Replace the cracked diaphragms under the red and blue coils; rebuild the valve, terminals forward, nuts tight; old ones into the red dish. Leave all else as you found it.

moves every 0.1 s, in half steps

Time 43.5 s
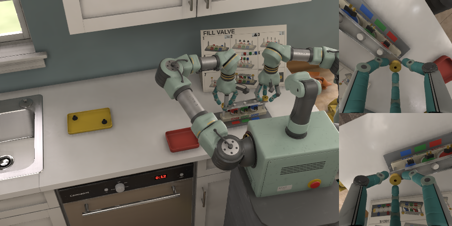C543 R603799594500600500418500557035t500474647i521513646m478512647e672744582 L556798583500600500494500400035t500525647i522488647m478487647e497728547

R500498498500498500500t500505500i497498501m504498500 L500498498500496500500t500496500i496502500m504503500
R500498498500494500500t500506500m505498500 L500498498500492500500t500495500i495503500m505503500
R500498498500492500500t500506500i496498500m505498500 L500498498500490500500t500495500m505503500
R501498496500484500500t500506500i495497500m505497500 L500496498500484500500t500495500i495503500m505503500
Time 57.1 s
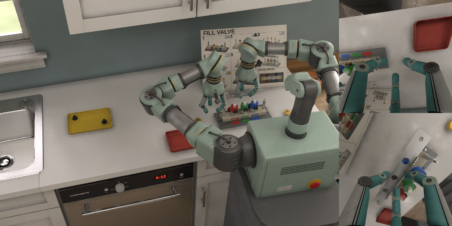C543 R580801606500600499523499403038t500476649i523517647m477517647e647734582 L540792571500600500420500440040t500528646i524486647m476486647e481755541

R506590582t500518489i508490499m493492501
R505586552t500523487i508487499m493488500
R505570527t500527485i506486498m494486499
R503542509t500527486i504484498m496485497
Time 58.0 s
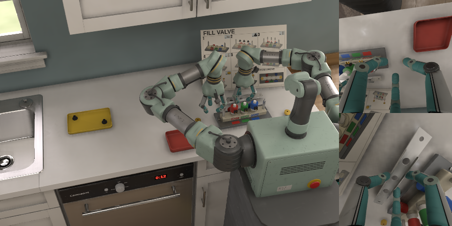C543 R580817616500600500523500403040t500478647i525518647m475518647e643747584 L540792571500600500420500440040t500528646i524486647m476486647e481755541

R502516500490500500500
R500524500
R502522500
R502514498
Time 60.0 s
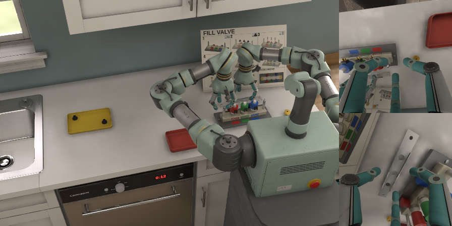C543 R581813616501600496508496400071t500456646i537522647m462522647e642745584 L552793578500600499421500439040t500528646i524486647m476486647e492755550

R538412468503612496500t500503500 L549502523
R553416454503626496500 L547502522
R565424444503630496500 L543500520500498500500
R574440438503632496500i500499500 L539500519
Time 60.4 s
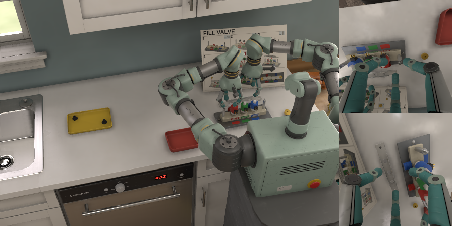C543 R589799609500600498440498420067t500459647i536521647m464521647e654736583 L560794582500600499421499439040t500528646i524486647m476486647e500755554

R576454436503630496500 L534500516
R571468441502630498500 L530500513
R562480448502624498500 L524500512502498500500
R548488458500604500500 L521500510
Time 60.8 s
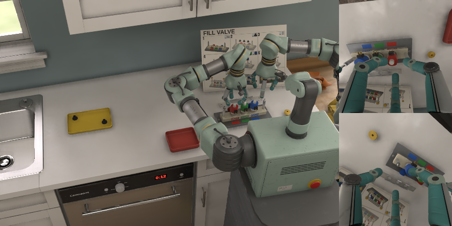C543 R601792599500600500401500485067t500459646i536520647m464521647e669735580 L566795585500600499422499438040t500528646i524486647m476486647e505755557

R536492466500576500500 L517500507
R522494479500544500500
L504498501
hold
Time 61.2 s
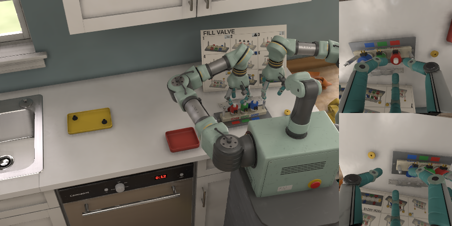C543 R606791595500600500402500520067t500459646i536520647m464521647e675736579 L568795587500600500422499437040t500528646i524486647m476486647e507755558

hold
hold
hold
R501498496
hold
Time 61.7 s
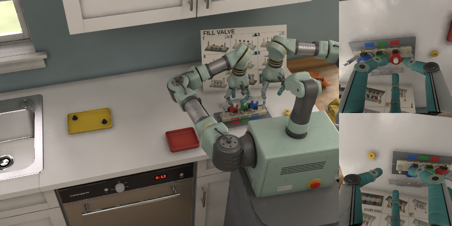C543 R606792595500600500402500520067t500459646i536520647m464521647e675736579 L568795587500600500422500437040t500528646i524486647m476486647e507755558

L499496496
hold
hold
L498498498
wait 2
L499514496
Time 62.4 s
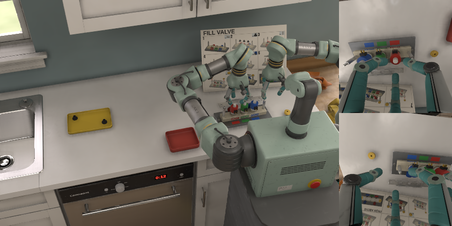C543 R606792595500600500402500520067t500459646i536520647m464521647e675736579 L567795587500600500422500437040t500528646i524486647m476486647e507755558

L499528496500500498500
L499538496
L500536498
L500532498
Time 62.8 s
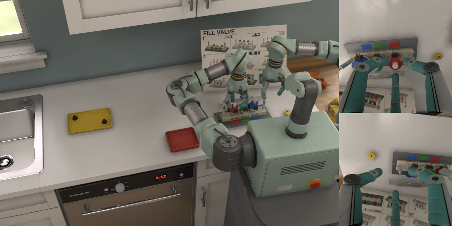C543 R606792595500600500402500520067t500459646i536520647m464521647e675736579 L567801586501600500422500437040t500528646i524486647m476486647e506760558

L500524498
L500514498
hold
hold
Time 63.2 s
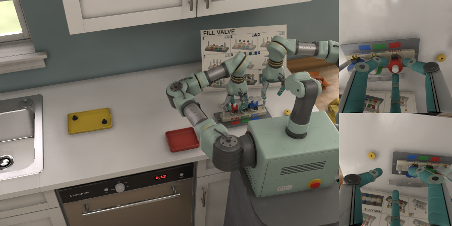C543 R606792595500600500402500520067t500459646i536520647m464521647e675736579 L567804586501600500422500437040t500528646i524486647m476486647e506763557

hold
Rt500504500i496498500m504498500 L501498496t500496500i496502500m504503500
Rt500512500i489494500m511494500 L501500496t500495500i496503500m505503500
Rt500512500i489494500m511494500 Lt500495500i496503500m505503500
Rt500502500i496498499m504498499 Lt500495500i496503500m505503500
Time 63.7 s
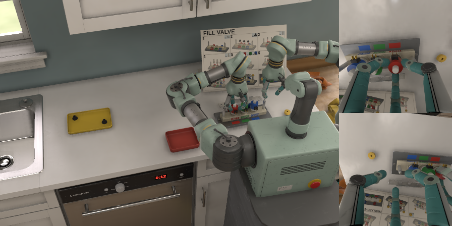C543 R606792595500600500402500520045t500470647i527515647m473516647e675736579 L567804586501600500422500437030t500523647i520489647m480489647e506763557

Rt500505498i492495497m508495497 L498498498t500495500i496502500m505503500
Rt500502499i498499499m502498499 L498494498t500499500i498501500m503501499
Rt500506499i494497499m506496499 L498482498t500496498i494503497m507504496
Rt500507499i492496498m508496498 L500466498t500493496i490506495m511506494
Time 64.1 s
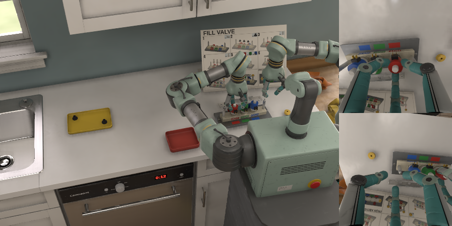C543 R606792595500600500402500520035t500473645i522513645m478512645e675736579 L567803586501600500422500437027t500522647i519489647m482489647e506762557

R498498498t500507498i491495497m509495497 L500452498t500491496i488507494m512507494
R496498497t500497502i504502502m496502502 L501446496i489506495m511507495
R490498496t500495502 L499444496
R485500493 L495448495
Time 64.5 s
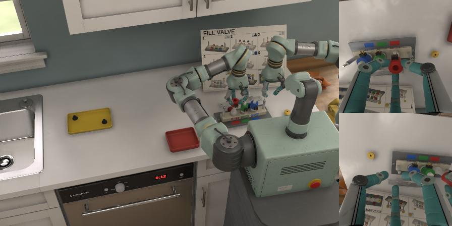C543 R605792595500600500402500520036t500473646i522513646m478513646e674736580 L567794586501600500422500437026t500522646i518489646m482490647e506756558

R479502492 L478456484i490506495
R473504491 L458466470
R467506492 L434488450
R463506490 L416512437
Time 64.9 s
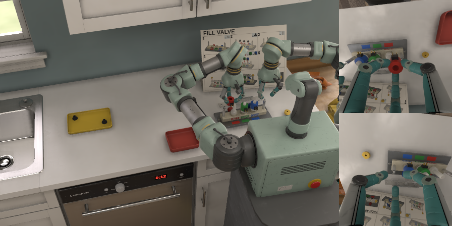C543 R601793594500600500402500520039t500472646i524514647m476514647e670737581 L560790581501600500422500437026t500522646i518489646m482490647e500752555

R461506489 L408544431
R463506490 L414570436
R467506492 L434588450e435576444
R471504493 L456592464
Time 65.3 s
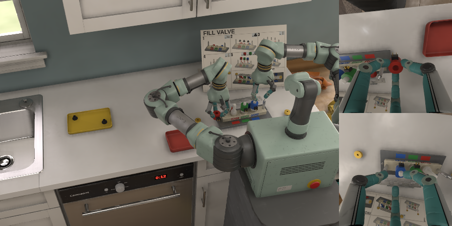C543 R594794593500600500402500520039t500472646i524514647m476514647e664738582 L545803571501600500422501437026t500522646i518489646m482490647e485761544

R477504494 L477582478
R483502495 L490564488
L497538495500500502500
L501516496
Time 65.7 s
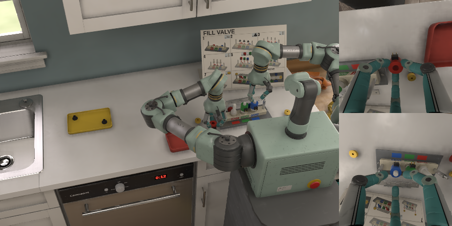C543 R591795592500600500402500520039t500472646i524514647m476514647e661739583 L543814569500600500422500437026t500522646i518489646m482490647e482771539

R501498496 L502502498
hold
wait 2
Li491507495m510507495
L502496498
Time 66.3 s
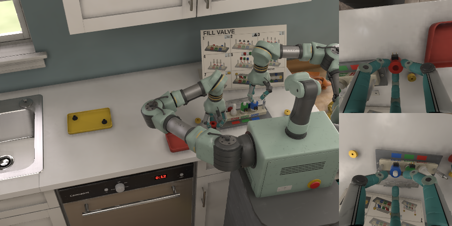C543 R591795592500600500402500520039t500472646i524514647m476514647e661739583 L543814569500600500422500437026t500522646i518490646m482490647e482771539

hold
L504496499
hold
hold
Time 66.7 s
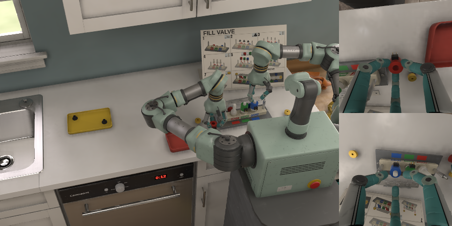C543 R591795592500600500402500520039t500472646i524514647m476514647e661739583 L543814569500600500422500437026t500522646i519490646m482490647e482771540

hold
R502512498 L500508500
R503528496 L500518500
R503538496 L500526500
R502536498 L502524498
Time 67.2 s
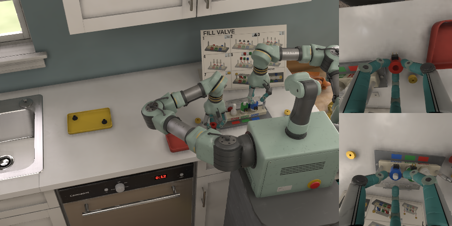C543 R591799592500600500402500520039t500472646i524514647m476514647e661741583 L543817569500600500422500437026t500522646i519490646m482490647e482773539

R502530498 L502516498
R502524498
R503514496
hold
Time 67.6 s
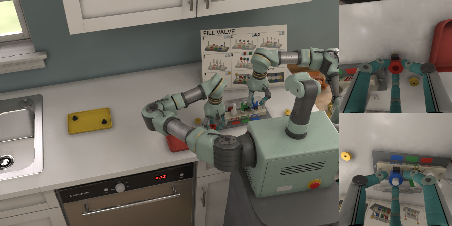C543 R591804592500600500402500520039t500472646i524514647m476514647e661745584 L543819569500600500422500437026t500522646i518490646m482490646e482774539

Lm509508495
hold
hold
R500498498t500505500i495497500m505497500 Lt500495498i495503498m505504498
R500500498 L500496498t500499500i500500501m501500500
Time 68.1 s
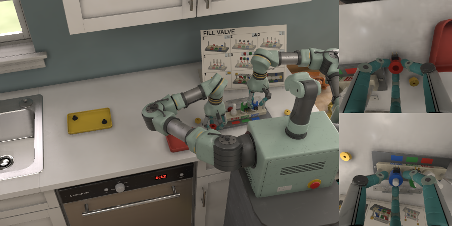C543 R591804592500600500402500520034t500475646i522513647m478512647e661745584 L543819569500600500422500437027t500522646i519490646m481490647e482774539

Rt500505500i495497500m505497500 Lt500501500i501499500m499499500
Rt500505500i495497500m505497500 Lt500503500i502499500m498499500
Rt500505500i499500499m501500499 Lt500504499i503499499m497498499
R502496498t500502499i496498498m505498498 L502494498t500504500i504498500m497498500
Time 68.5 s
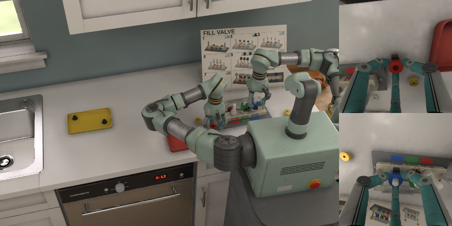C543 R591804592500600500402500520028t500478647i520511647m480511648e661745584 L543819569500600500422500437032t500525646i521488646m480488647e482774539

R502482498t500505498i491495496m509495496 L502478498m496498500
R502464498t500507496i487492494m513492494 L502458498500502500500
R500450498t500508496 L504442499500510500500
R503446496 L508434501500518500500
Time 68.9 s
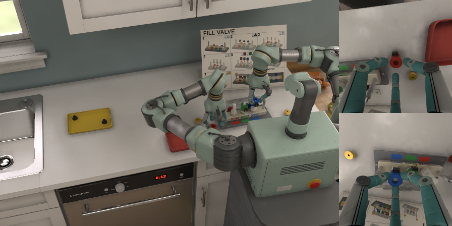C543 R591800592500600500402500520026t500478646i518511646m482510647e661742583 L543813570500600500421500439039t500527647i524487646m476486647e482770540

R503446496i489494495m511494495 L515428507500528500500
R507450495 L524424514500538500500
R522462490 L537428523500544500500
R544476481 L547436531500548500500
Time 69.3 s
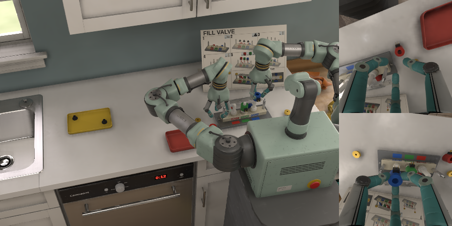C543 R593791591500600500402500520026t500478646i518511646m482510647e662737582 L548799573500600500409500460039t500527647i524487646m476486647e485760544

R570496470 L558448539500548500500
R590518461 L565458544500548500500
R603544455 L567472544500546500500
R604566453498500500500 L564484542502546500500
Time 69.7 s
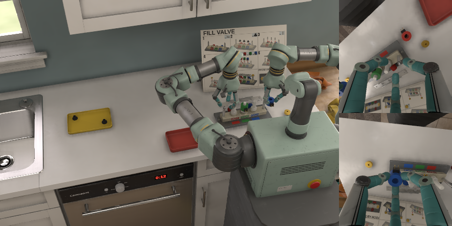C543 R608796585500600500402500520026t500478646i518511646m482510647e676739580 L559793581500600499401500488039t500527647i524487646m476486647e496751552

R588580459 L555496536502546500500
R567584467 L545504530502544498500
R540576479 L533508522500534498500
R520560487 L522512514500524498500
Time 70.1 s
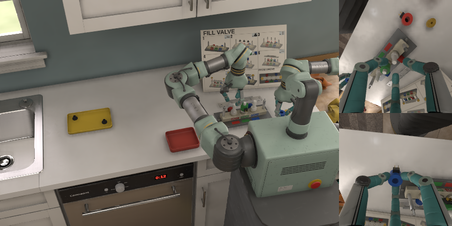C543 R620810580500600500402500520026t500478646i518511646m482510647e689749576 L567794586500600499401500512039t500527647i524487646m476486647e504749556

R505536493
L502504500500506500500
Ri490493495m511493495
hold
hold
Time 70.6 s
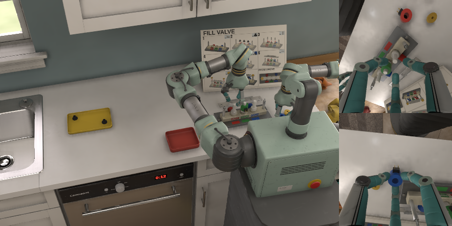C543 R620814579500600500402500520026t500478646i518511646m482510647e690752576 L567795587500600499401500516039t500527647i524487646m476486647e505749557

hold
hold
hold
L497498495
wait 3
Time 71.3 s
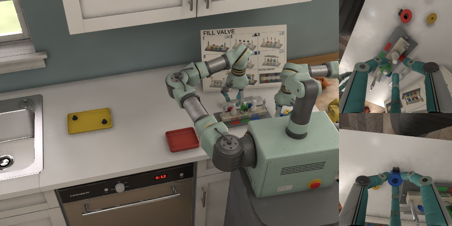C543 R620814579500600500402500520026t500478646i519510646m482510647e690752576 L567795587500600499401500516039t500527647i524487646m476486647e505749557

R498508500 L501514496502500500500t500497500i498501500m503501500
R496520501 L503530496t500497499i496502499m505502499
R496526501 L501544496t500498500i498501500m503501500
R496524499 L501548496t500497499i497502499m503502499
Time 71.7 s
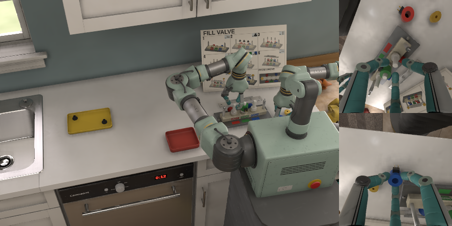C543 R620817580500600499402500520026t500478646i519510646m482510647e689754577 L567799586500600500401500516033t500525646i521488646m479488646e505753557

R498514498 L498550498t500501500i501499500m499500500
L499550496t500500501i500499500m499500500
L499540496t500501501i501499501
L501530496
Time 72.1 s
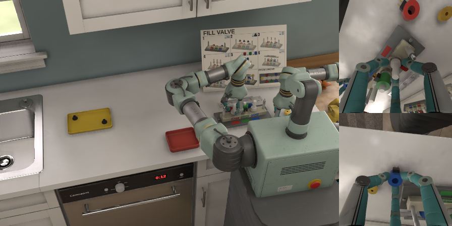C543 R620819580500600500402500520026t500478646i518510646m482510647e689755577 L567809586500600500401500516033t500525647i521487646m479488646e505759557

L500514498
L500506498
hold
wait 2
Rt500504499i495497498m505496498 Lt500494500i496503500m504502501
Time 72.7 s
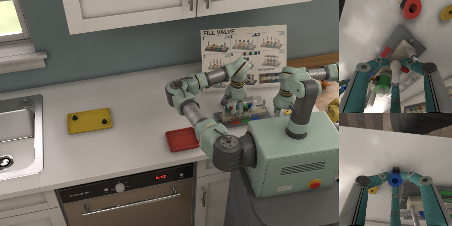C543 R620819580500600500402500520026t500478646i519510646m482510647e689755577 L567811586500600500401500516033t500525647i522487647m479488646e505760557

Rt500501500i499500500m501500500 L498498498
Rt500498500i501501500m499501500 Lt500494500i495503500m504502500
Rt500497500i502501500m498501500 Lt500494500i495503500m505503500
Rt500496500i503502500m497502500 Lt500494500i495503500m505503500
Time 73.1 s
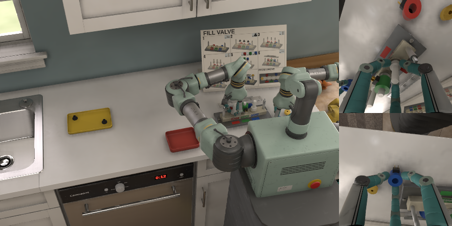C543 R620819580500600500402500520030t500476646i520511647m480511647e689755577 L567811586500600500401500516022t500518647i517490647m483490647e504760557

R498494498t500496500i504502500m497502500 L500496498t500498499i498501499m502501499
R498476498t500498500m496502500 L500482498t500496497i494503496m506503496
R498458498502498500500 L500466498t500492496i490506494m510506494
R496442499502492500500i501501500 L499452496t500490496i488507494m512507494
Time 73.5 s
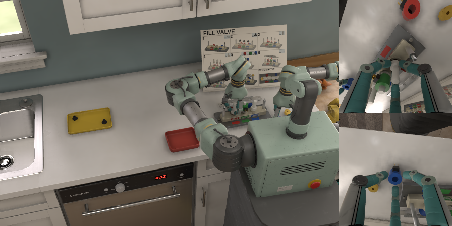C543 R620816580500600500402500520038t500473647i524513647m476513647e689754577 L567808586500600500401500516020t500517647i516491646m484491646e505759557

R492436501500482500500 L499446496i489507495m511507495
R483430505500470500500t500499500 L494442497t500491496m510507495
R474430510500462500500 L488440500i490507495
R461434514500456500500 L467446504
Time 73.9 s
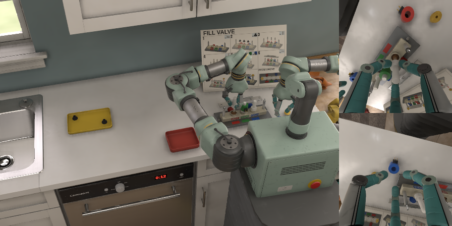C543 R618806581500600500400500508039t500472647i524514647m476514647e687745577 L567800586500600500401500516019t500517647i515491646m485491646e504752557

R448442517500454500500 L444454506
R435454523500452500500 L417478512
R426464528500452500500 L396502514
R424476529500452500500 L392538514e432528458
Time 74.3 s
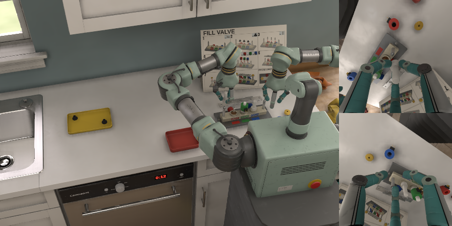C543 R607796585500600500403500476040t500472647i524514647m476514647e677738579 L554794589500600500401500516019t500517647i515491646m485491646e496748552

R428486526500454500500 L400564513e440550461
R437494524502454500500 L426584507e456562470
R448498521502458500500 L450588506
R458502517502466500500 L473580501
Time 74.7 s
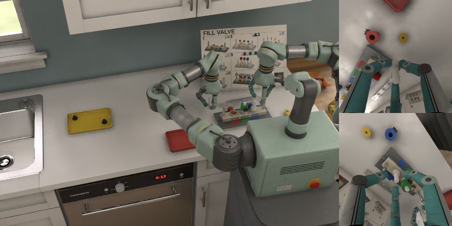C543 R595795590500600500414500450040t500472647i524514647m476514647e665735581 L539808591500600500401500516019t500517647i515491646m485491646e487757545

R470504511500476500500 L488564500
R481502505500486500500 L496536499500500500500
Li491508495m509508495
L503502496
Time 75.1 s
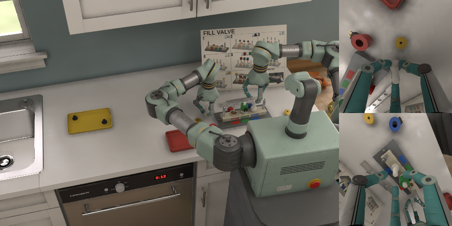C543 R591795592501600499420500440040t500472647i524514647m476514647e660735582 L538816591500600500401500516019t500517647i515491646m485491646e486762544

R502496498
hold
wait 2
L502496498
L504496499
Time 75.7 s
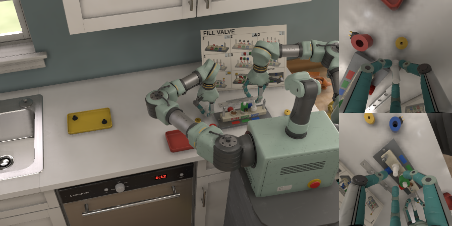C543 R591795592500600500420500440040t500472647i524514647m476514647e660735582 L538816591500600500401500516019t500517647i516492646m484491646e486763544

hold
hold
hold
R503514496t500504500i497498500m503499500 L500506498
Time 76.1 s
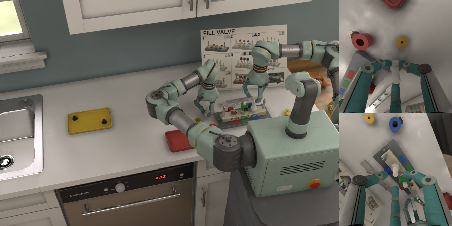C543 R591795592500600500420500440040t500472647i524514647m476514647e660735582 L538816591500600500401500516019t500517647i516492646m484491646e486763544

R505530497502500502500t500503499i496497498m505498498 L498516498
R505544497t500503500i498499500m503499500 L498524498
R502548498t500502500i497498499m504498499 L500524498
R502552498t500505499i493496498m507496498
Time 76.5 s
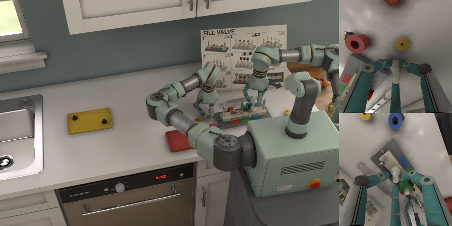C543 R591803592500600500420500440031t500476646i520512646m480512646e661739583 L538821591500600499401500516019t500517647i516492646m484491646e486765544

R501550496t500500501i500500501m499500500 L500506498
R503542496t500499501
R502530498i504502501
Rt500499500 Lt500490495i491507495m509507495
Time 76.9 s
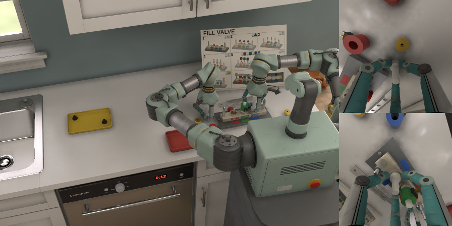C543 R591810592500600500420500440032t500476647i521512647m479512646e661745584 L538821591500600500401500516019t500517647i516492646m484491646e486765544

hold
R500500498
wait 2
Rt500505500i497498500m503498500 Lt500493497i493506497m507505497
Rt500506500i496498500m504498500 L502496498t500498499i498502499m503502499
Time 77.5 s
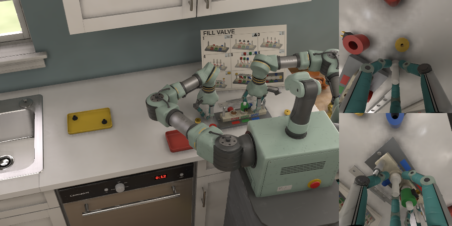C543 R591811592500600500420500440031t500477647i521512646m479512646e661746584 L538821591500600500401500516019t500517646i516492646m484491646e486765544

Rt500506500 Lt500501500i501500500m499500500
Rt500506500i496498500m504498500 Lt500502500i502499500m498499500
Rt500506500i496498500m504498500 Lt500503500i503498500m497498500
Rt500501499i498499500m501499500 L500494498t500504500i504498500m496498500
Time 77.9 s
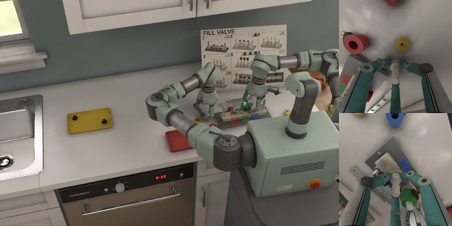C543 R591811592500600500420500440021t500483648i517510647m483510647e661745584 L538821591500600499401500516024t500519647i518490647m482490647e486765544

R502482498t500504498i496498498m504498498 L500476498t500505500i503498500m497498500
R500466498t500507496i492495496m508495496 L500454498
R500452498t500510495i489493494m511494494 L502434498i501499500
R503446496 L503424496
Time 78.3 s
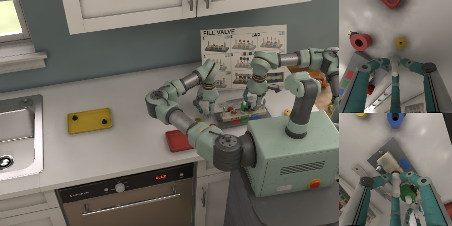C543 R591807592499600500420500440020t500484646i516510646m484510646e661743583 L538815591500600500401500516032t500524647i521488647m479488647e486762544

R506442499 L509424495
R511440504t500508496m509493495 L517430495
R527444517 L534438494
R547454531 L550442492
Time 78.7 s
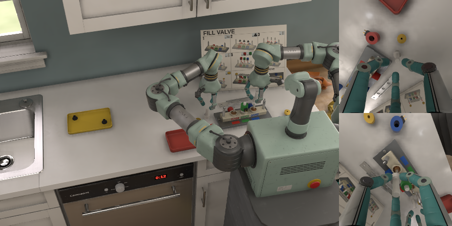C543 R593797593499600501420500440019t500484646i516509646m485510646e663736582 L540803591500600500401500516032t500524647i521488647m479488647e487754546

R571478547 L571450488
R585502558 L586456485
R589538560 L592468484
R583564557500500498500 L588476485
